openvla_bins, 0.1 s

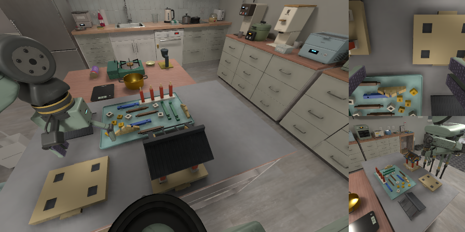R -248 85 369, 0 72 70, -95 21 -21, 120. Base. Camera 1331, 0 -72 -70

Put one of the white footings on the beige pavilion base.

127 120 133 128 125 126 170 128 128 128
